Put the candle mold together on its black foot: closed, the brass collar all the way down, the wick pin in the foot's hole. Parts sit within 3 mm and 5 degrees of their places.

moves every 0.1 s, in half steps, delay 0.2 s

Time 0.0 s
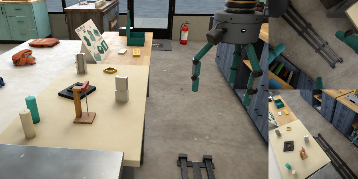C527 R555568381500600500400500509128e569520330

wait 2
B503500502
B506500505
B509499507
B511498509
B514499512
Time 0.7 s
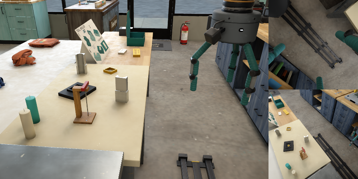C527 R553567382500600500400500508128e568520331

B516499514
B519498516
B522497518
B525496520
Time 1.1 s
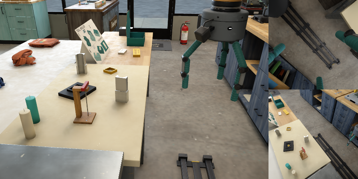C527 R548568387500600500400500504128e565520336

B528496523
B532495525
B534494527
B537493528
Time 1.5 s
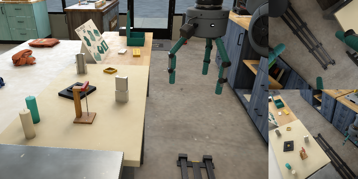C527 R542567394500600500400500499128e561520345

B539491530
B542489532
B545488534
B548486535
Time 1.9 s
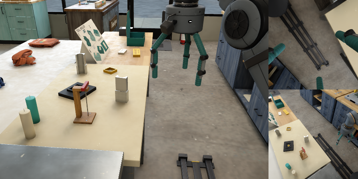C527 R530567405500600500400500490128e554520358

B550483537
B552481538
B554479539
B556476541
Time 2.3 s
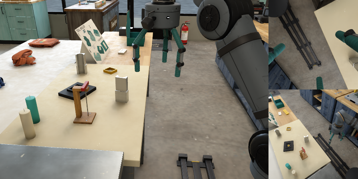C527 R516568421500600500402500478128e546520375

B557474543
B559471544
B560467544
B560465544
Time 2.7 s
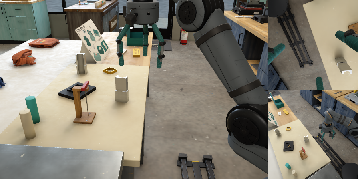C527 R502568437500600500406500466128e538520394

B560462545
B560459547
B560456548
B559453548
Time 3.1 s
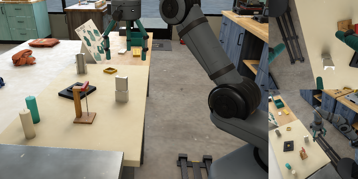C527 R489568454500600500411500454128e530520416

B559451548
B557449548
B555446548
B553444548
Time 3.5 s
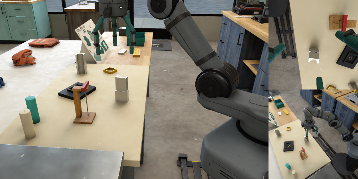C527 R479567467500600500418500443128e522520437

B551442548
B548441547
B546440547
B543440547
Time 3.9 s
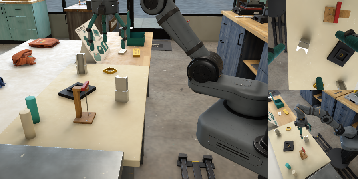C527 R469568484500600500428500430128e517520458

B539439547
B536439546
B534440545
B531440544
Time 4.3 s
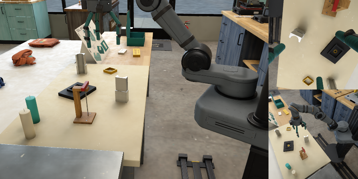C527 R463568494500600500437500422128e514520477

B528441543
B525443541
B522444540
B519446540
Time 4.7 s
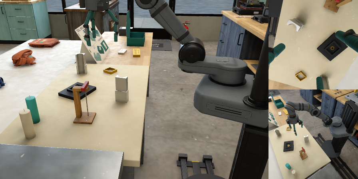C527 R460568505500600500450500414128e512520494

B517449538
B514451536
B512453535
B511455534
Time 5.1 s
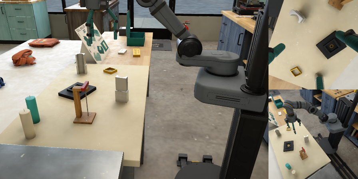C527 R459567510500600500459500409128e511520507

B509458531
B507461530
B505464528
B504467526
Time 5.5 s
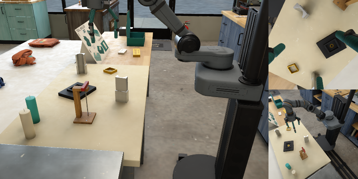C527 R460568515500600500469500405128e512520516

B504470524
B503473522
B501475520
B501478517
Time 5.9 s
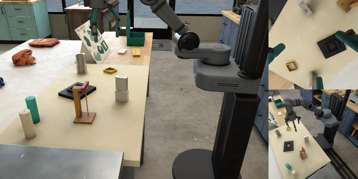C527 R461567517500600500476500403128e514520523

B501481515
B501484513
B501487511
B500490509
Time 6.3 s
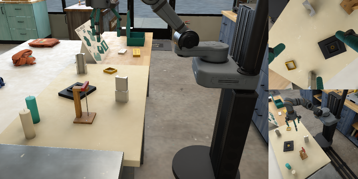C527 R463568518500600500482500402128e515520527

B499493506
B500496504
hold
hold
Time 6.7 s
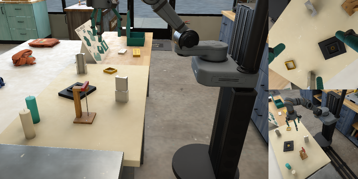C527 R464568519500600500484500401128e516520529

hold
hold
hold
hold
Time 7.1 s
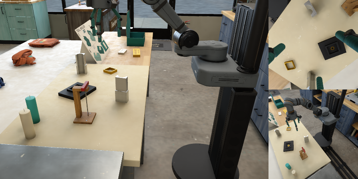C527 R464568518500600500484500401128e516520529

hold
hold
R494504512500504503460
R484510528499510508460
R469518552498520514460
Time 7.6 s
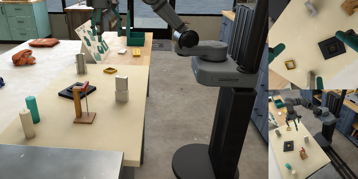C527 R464568518500600500484500401128e516520529

R456524571497528520460
R444530591495536526460
R438534603492540532462
R435534608490542533500
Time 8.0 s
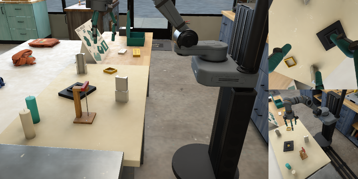C527 R456572531489599499468496405100e520515535

R433534610487542533500
R435536608487540533500
R436538610484540532500
R436536607483540533500
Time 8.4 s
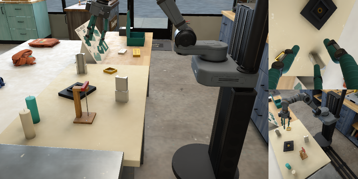C527 R442580553467594498444479420067e524512546

R438536603483536531500
R447536586487528525500
R459534565487522520500
R474526538493514513500
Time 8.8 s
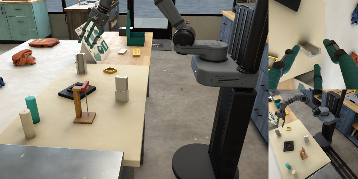C527 R428589575448585498431457441067e523515557

R486518518498506507500
R494508505
hold
hold
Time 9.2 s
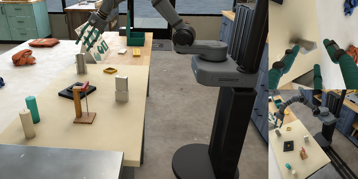C527 R423594582442581499430449449067e520518563

hold
R497508500
R493518500501500502500
R487534500
R482546499501502502500
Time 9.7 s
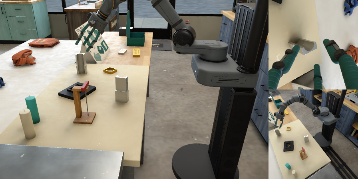C527 R423595582441581499431449449067e519518563

R480554500
R482554499
R486548501
R487538500
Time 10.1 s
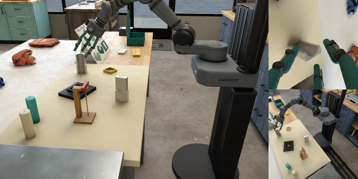C527 R419604582441581500430449450067e515523564

R490524500
R494514499
hold
hold
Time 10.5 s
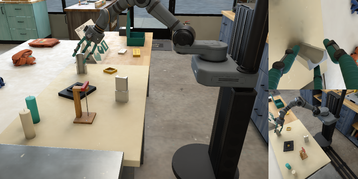C527 R416612581441581500430449450067e511527565

hold
R500502500500500500461
hold
hold
hold
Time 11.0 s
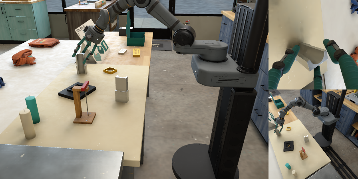C527 R416613581441580500431449450065e510528565

hold
hold
hold
hold
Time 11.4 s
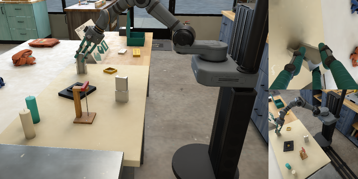C527 R416613581441580500431449450037e510528565

hold
hold
R500496500
R502490499
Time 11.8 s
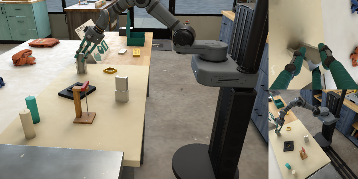C527 R416613582441580500431449450036e510528565

R501482492500494500500
R502472473500486500500
R504470449500474500500
R506470422500462500500
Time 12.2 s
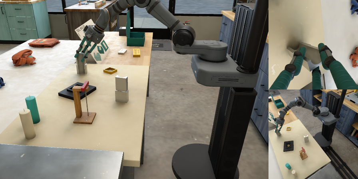C527 R416611581441581499431449448036e511527565

R508474398500450500500
R508476385498444501500
R510480379498440501500
R510482379500438500490
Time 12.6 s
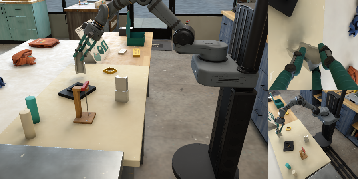C527 R418606565443581484447449432036e513524563

R510484379500438500500
R511484383498440501500
R509490397498448501500
R508496418498460501500
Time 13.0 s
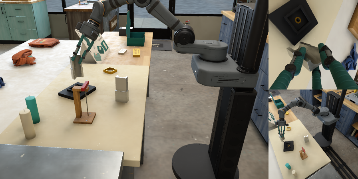C527 R420602543454581463477450417035e509527559

R506502445498472501500
R504504472500484500500
R501504489
hold
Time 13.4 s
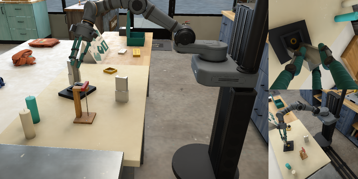C527 R423601521471581449509449414035e503535555

R500498500498500501500
hold
hold
R500502500
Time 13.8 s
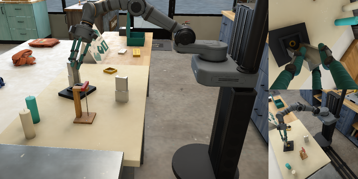C527 R423602520472581448511449415035e502536555

R500508497
R500516497501500502500
R500520497
R502518499
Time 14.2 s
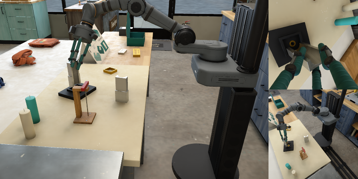C527 R423603520472581448511449415035e502536555

R501516502
R501512502
R500508500
hold
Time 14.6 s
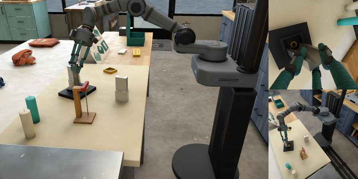C527 R423607519472581448512449415035e502537554

hold
R500500500498500501540
R500500500498500501540
R500500500500500500540
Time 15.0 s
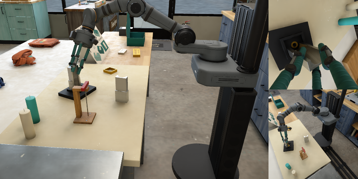C527 R423608519471581448512449415035e501537554

R500502500502500499540
R500502500500500500538
hold
hold
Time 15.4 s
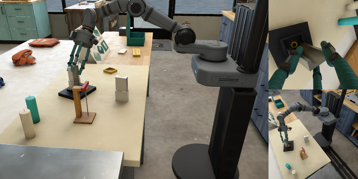C527 R422608519471581448512449415055e501537554

hold
hold
hold
R500498500
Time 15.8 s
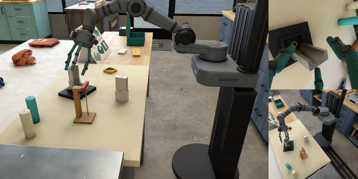C527 R422608519471580448512449415085e501537555

R501492502
R504482505
R506464511
R511450514502500499500
R519444511507498500500
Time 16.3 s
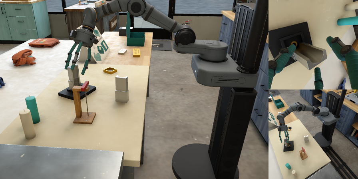C527 R423607520471580448512449415085e502536555

R530446502513494497500
R549460485528486494500
R565474470543480490500
R583490454555476486500
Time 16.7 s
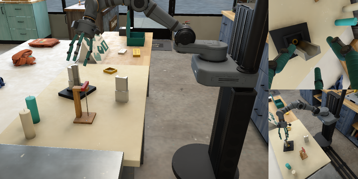C527 R426597522471582450513452413085e506530554

R593500446564472481500
R599502444569468478500
R599502444566466474500
R599502444564466468500
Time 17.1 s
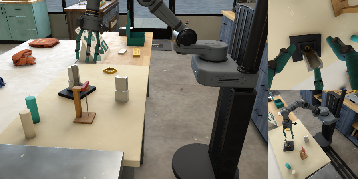C527 R443592514485597481526486405085e512522537

R599502444563468464500
R597502446561470461500
R594504448555474460500
R581512458544480466500
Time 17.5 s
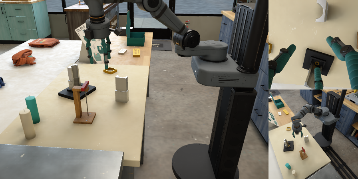C527 R464592503504596526550521416085e514527510

R562518470535486473500
R538518491522490483500
R522518499510496490500
hold
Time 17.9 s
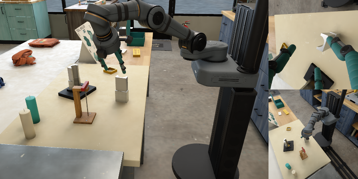C527 R480593494517580557568532434085e516540486

R503504500502500499500
hold
hold
R502508506502500499500
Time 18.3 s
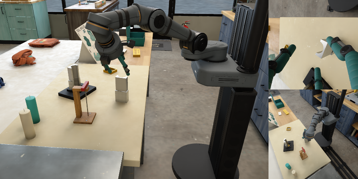C527 R483595494519577561571532437085e516541484

R504520512
R505536516499500498500
R507548520
R507552520
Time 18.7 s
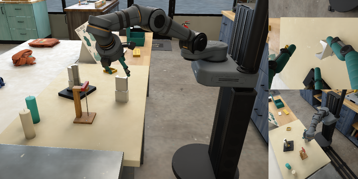C527 R483597495519576562571533438085e516540485

R507546515
R502530509
R501516504
hold
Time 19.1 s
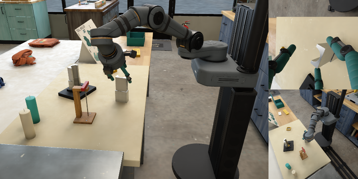C527 R485608499520576562571532438085e515538489

hold
hold
R498500501500500500470
hold
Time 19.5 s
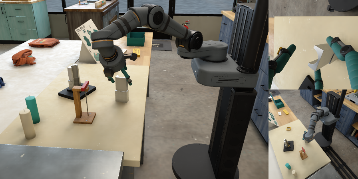C527 R485610500520576561571532437085e515538490

R500500500
hold
hold
hold
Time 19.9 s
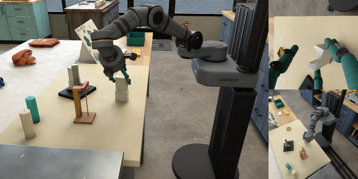C527 R485610500520576561571532437069e515538490

hold
hold
R500496500
R500492500
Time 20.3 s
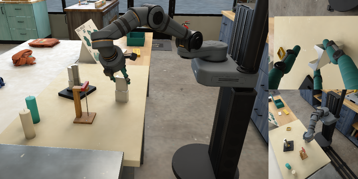C527 R485610500520576561571532437064e515538490

R494484502500494500500
R484476505500486500500
R469474512500476500500
R451474518500464500500
